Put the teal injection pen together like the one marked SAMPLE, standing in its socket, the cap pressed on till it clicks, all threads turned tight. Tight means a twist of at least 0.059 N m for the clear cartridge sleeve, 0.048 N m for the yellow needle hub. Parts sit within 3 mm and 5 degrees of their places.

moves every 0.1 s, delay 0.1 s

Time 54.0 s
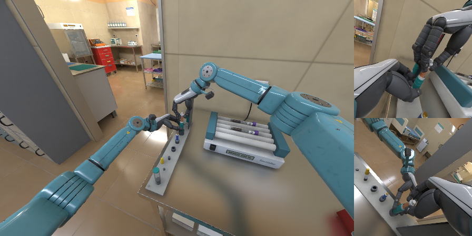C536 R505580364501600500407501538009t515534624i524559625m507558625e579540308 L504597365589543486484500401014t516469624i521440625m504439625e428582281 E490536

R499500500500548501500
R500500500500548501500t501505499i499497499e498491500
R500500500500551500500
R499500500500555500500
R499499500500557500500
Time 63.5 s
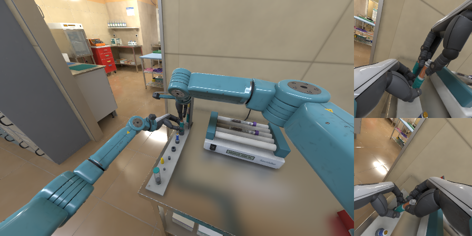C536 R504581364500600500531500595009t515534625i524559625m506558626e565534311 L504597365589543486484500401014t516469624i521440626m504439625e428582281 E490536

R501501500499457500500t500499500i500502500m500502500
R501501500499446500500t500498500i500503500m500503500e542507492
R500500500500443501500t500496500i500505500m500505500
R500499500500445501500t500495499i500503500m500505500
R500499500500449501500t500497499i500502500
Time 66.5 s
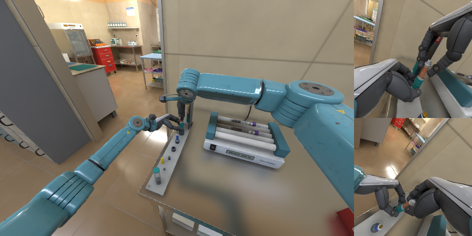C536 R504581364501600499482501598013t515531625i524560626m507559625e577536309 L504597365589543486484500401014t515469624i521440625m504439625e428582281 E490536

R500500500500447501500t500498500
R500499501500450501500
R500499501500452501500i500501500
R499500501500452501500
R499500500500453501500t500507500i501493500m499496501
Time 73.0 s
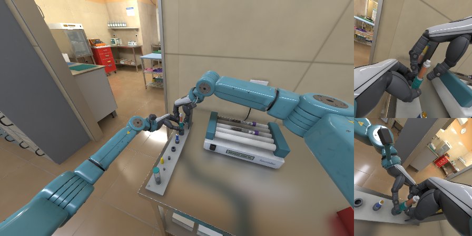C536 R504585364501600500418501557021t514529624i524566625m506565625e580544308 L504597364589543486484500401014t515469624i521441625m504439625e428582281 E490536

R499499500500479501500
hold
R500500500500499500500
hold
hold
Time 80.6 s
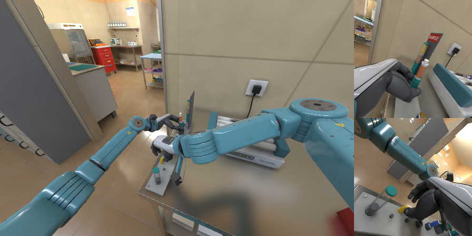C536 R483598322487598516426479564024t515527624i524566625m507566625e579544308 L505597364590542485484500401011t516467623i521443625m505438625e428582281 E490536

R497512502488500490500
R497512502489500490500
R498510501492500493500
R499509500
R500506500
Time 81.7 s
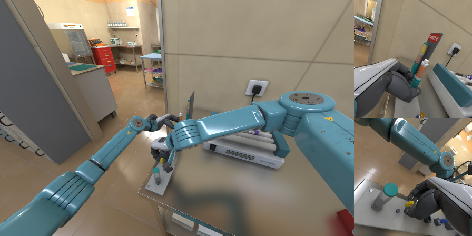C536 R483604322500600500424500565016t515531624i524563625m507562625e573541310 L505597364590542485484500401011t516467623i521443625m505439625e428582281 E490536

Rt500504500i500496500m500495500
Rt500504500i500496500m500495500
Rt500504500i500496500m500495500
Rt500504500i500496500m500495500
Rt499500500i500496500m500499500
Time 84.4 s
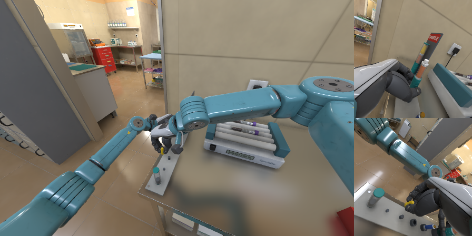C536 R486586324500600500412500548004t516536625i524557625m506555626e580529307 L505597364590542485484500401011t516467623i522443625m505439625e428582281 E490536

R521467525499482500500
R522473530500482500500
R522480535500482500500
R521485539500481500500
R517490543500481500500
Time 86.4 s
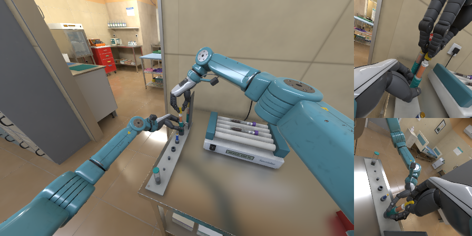C536 R502572365501600503402502483004t516536625i524557625m506555626e561534311 L505597364590542485484500401011t516467623i521443625m505438625e428582281 E490536

hold
hold
hold
R499501501498504501500t499507497i499497499m500496498
R499501501496510501500i499496499
R500501501497524501500
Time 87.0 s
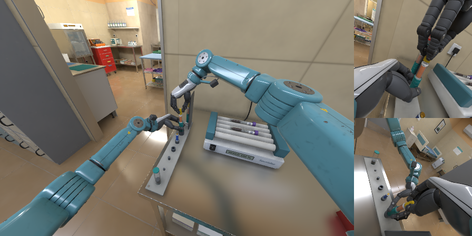C536 R503573365500600502401501487004t515536625i523556625m506555626e562535311 L505597364590542485484500401011t516467623i521443625m505438625e428582281 E490536

R500501501499538500500t500507498i500497499e542492493
R500500500501546500500
R500501500501547501500e530474489
R500501500500546501500
R500501500500546501500
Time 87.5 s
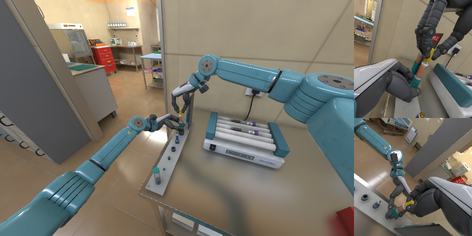C536 R503573365501600500416500555004t514536624i524556625m507555625e578526306 L505597364590542485484500401011t516467623i521442625m505438625e428582281 E490536

R499501500500546500500
R499501499500548500500
R499501499500551500500e472477498
R499500500500554500500
R500500500500556500500t501507498
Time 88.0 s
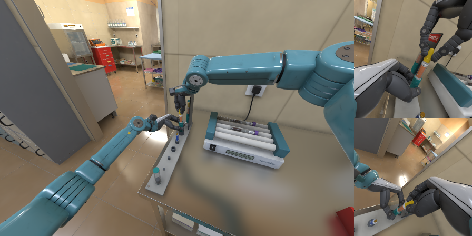C536 R503573364500600500488500599004t514536624i524556625m507555626e568514305 L505597364590542485484500401011t516467623i521442625m505438625e428583281 E490536

R499500500501540500500t501503499i500499500m500498499e462494501
R499500499500514500500t500500499i500501500m500501500
R499500500500485500500t500499500
R499500500499461500500t500499500i500502500m500502500
R499500500499448500500t500498500i500503500m500503500e543512499
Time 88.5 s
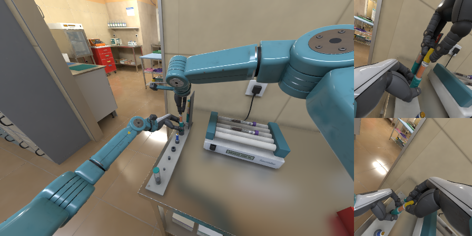C536 R503573364500600500515500599007t514534624i524557625m506556625e566513305 L505597364590542485484500401011t516467623i521442625m505438625e428582281 E490536

R499500500500446500500t500497500i500504500m500504500
R499500500500448501500t500495500i500506500m500507500
R499500500500451501500t501497500
R499499501500453501500
R498499500500452501500e498539509
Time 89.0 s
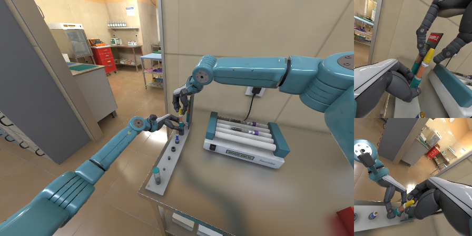C536 R503573364501600500431501572018t515530624i524563625m507563625e579525306 L505597364590542485484500401011t516467623i521443625m505438625e428582281 E490536

R499499500500451501500t500501500m500499500e484544512
R500501500500453500500t500505500i500496500m500495500
R499501500500456500500
R499500500500460500500t500505500m500494500
R499500500500474500500t500504500i500496500m500494500
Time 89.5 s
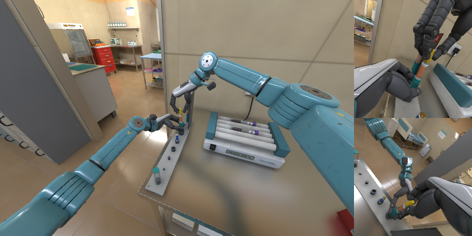C536 R503572364500600500400500497011t515534624i524560625m507560626e563537311 L505597364590542485484500401011t516467623i521443625m505439625e428582281 E490536

R499500500501494499500t500504500i500496500m500494499
R499500500501516499500t500499500i500496500m500494499
R500500500500534499500i499495500m500500499
R500501500500544500500
R500500500500547500500t500502499i499500500m500498499
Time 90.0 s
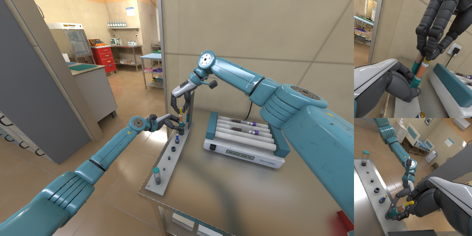C536 R503573364501600500401501514007t515534625i524555625m507556626e573537310 L505597364590542485484500401011t516467623i521443625m505439625e428582281 E490536

R499500500500548500500t501507499i499499499m499495499e526485491
R499500500501548500500t501509498m499494498
R499500499501547500500t501508498i500498499
R500500500500549500500e491490501
R499500500500553500500t500506498
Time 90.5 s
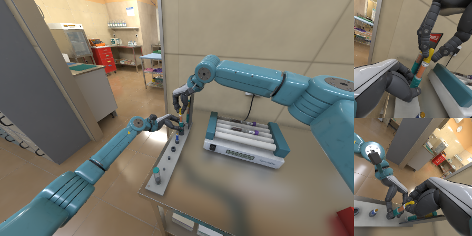C536 R503573364501600500446501584004t515536624i524555625m506556626e577530308 L505597364590542485484500401011t516467623i521443625m505439625e428582281 E490536

R499500500501557500500
R499500500501558500500
R499500500501546500500t500503499i500499500m500497499
R499500500501520500500t500501500i499500500m500499500
R500500500500490500500t500499500i500501500m500501500e507496499
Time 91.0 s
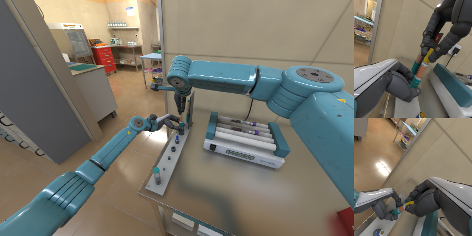C536 R503573364500600500532500595005t515535624i524555625m506556626e562527310 L505597364590542485484500401011t516467623i521443625m505439625e428582281 E490536

R500500500499464500500t500499500i500502500m500502500
R499500499499449500500t500498500i500503500m500503500
R499500500500443500500t500498500i500503500m500504500
R499500500500443500500t500495500i500506500m500507500
R500500500500446501500t500497500
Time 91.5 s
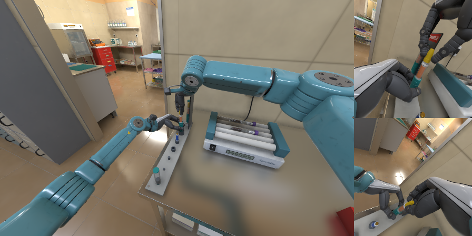C536 R503573364501600499461501592011t515532625i524558625m506559626e577532308 L505597364590542485484500401011t516467623i521443625m505439625e428582281 E490536

R499499500500448501500e505514500
R499499501500449501500
R498499501500450501500t500504500i500499501m500497500
R499501500500454501500t500507500i500496501m500494500
R499500500500458501500i500495500
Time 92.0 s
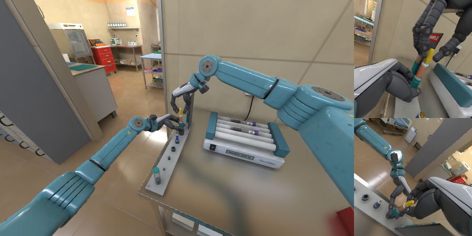C536 R503573364500600500403500524016t515531625i524563626m506563626e571539310 L505597364590542485484500401011t516467623i521443625m505439625e428582281 E490536

R499500500500462500500t500506499i500493499m500494499
R499500500500478500500i500493499m500494499
R499500500501498499500t500500499m500494500
R500500501501520498500t500501500i500498500m501500500e529500497
R500500500500537499500t500506498i499499499m500499498
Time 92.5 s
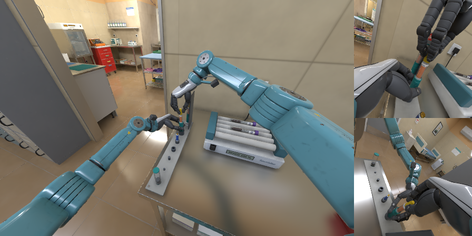C536 R503573364500600500401500488005t515534625i524555626m506555626e564538311 L505597364590542485484500401011t516467623i521443625m505439625e428582281 E490536

R500500500500545500500t500509498i499499499m500499498
R500500500501548501500m499497498
R499500500501550501500t501507498i499497499m500496498
R499500500500550501500e512480494
R499500500500550500500
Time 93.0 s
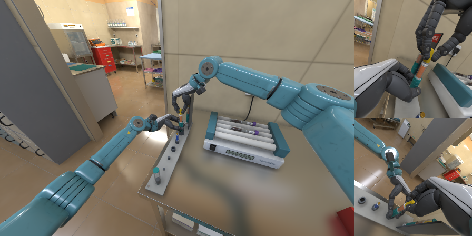C536 R503573364500600500425500566004t515537624i524556625m506556625e579533308 L505597364590542485484500401011t516467623i521443625m505439625e428582281 E490536

R498500500500552500500e485486502
R498500500500555500500
R499500500500557500500
R499499500501556500500t502506498m500497499
R499499500501536500500t501503500i500499500m500499500
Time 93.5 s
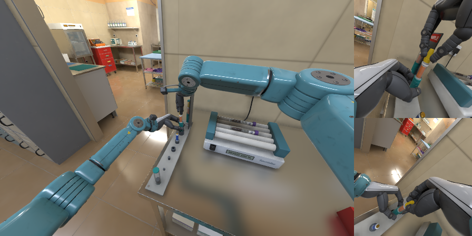C536 R503573364500600499511501599005t515536624i524555625m507556625e565528310 L505597364590542485484500401011t516467623i521443625m505439625e428582281 E490536

R499499500500510500500t500499500i500501500m500501500e491497500
R500500500499480500500
R500500500499457500500t500499500i500502500m500502500e536503496
R500501500500445500500t500498500i500503500m500503500
R500500500500443500500t500496500i500506500m500505500
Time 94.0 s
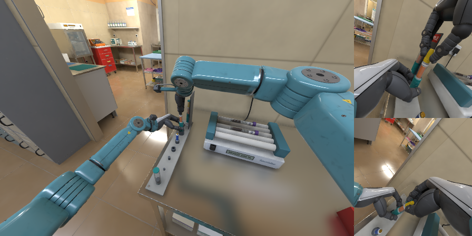C536 R503573364500600500492500600008t515534625i524557625m507558625e573529308 L505597364590542485484500401011t516467623i521443625m505439625e428582281 E490536

R499500500500445500500t500495499i500506500m500505500
R499500500500447501500t501497499i500505500m500504500
R499500500499449501500
R499500500499450501500
R499500500500451501500t500504500i500496500m500496500
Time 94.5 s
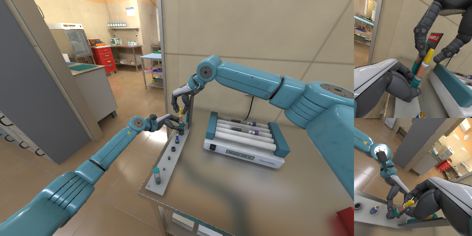C536 R503573364501600500414501551019t515530624i524563625m507563625e576538309 L505597364590542485484500401011t516467623i521443625m505439625e428582281 E490536

R499500500500455501500
R499500501500459500500i500495500m500495500
R499500500501466499500t500503500i500495500m500495500
R499500499501481500500t500503500i500495500m500495500
Ri500495500m500495500
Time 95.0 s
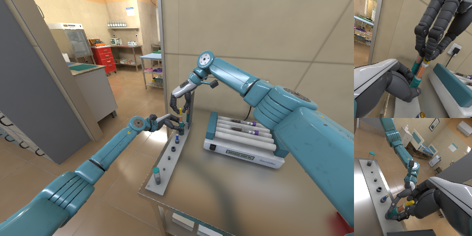C536 R503573364499600500402499481009t515534624i524558625m507558625e558538312 L505597364590542485484500401011t516467623i521443625m505439625e428582281 E490536

R500500500500499499500t500498500i500495500m500495500
Rt500501500i500499500m500499500
Rt500505499i499498499m499498499
Rt501508498m499498498
R500500500500504500500t501508498i499497499m499496498
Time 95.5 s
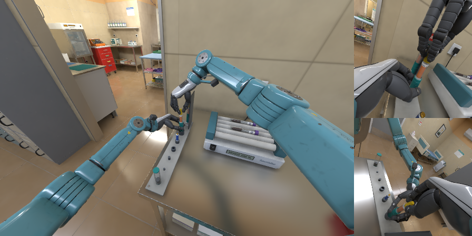C536 R503573364500600500402500479005t515535624i524555626m506555626e557538312 L505597364590542485484500401011t516467623i521443625m505439625e428582281 E490536

R500501500500508500500m500496498e516500499
R500501500500521500500t500504499m500497499
R500500500500535500500
R500501500500544500500t500505499
R500501499500548500500m500496498e537490491
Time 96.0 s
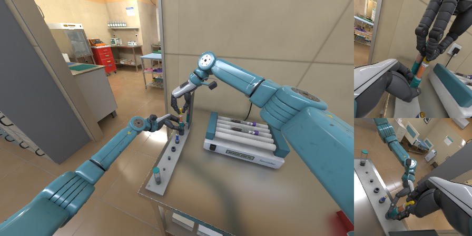C536 R503573364500600500401500516004t515535624i524555626m506555626e573539310 L505597364590542485484500401011t516467623i521443625m505439625e428582281 E490536

R500501499500550500500t501506498
R500501499500550501500
R499501500501550501500
R499501500501552500500
R499500500500555500500
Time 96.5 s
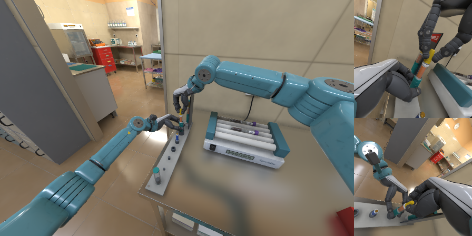C536 R503573364500600500451500587004t515535624i524554626m506555625e577530308 L505597364590542485484500401011t516467623i521443625m505439625e428582281 E490536

R499500500500557500500
R499500500500557500500t501505499
R499500500500538499500t500502499i500499499m500498499
R499500500500512499500t500500499i500501500m500501500
R500500500500482500500t500499500
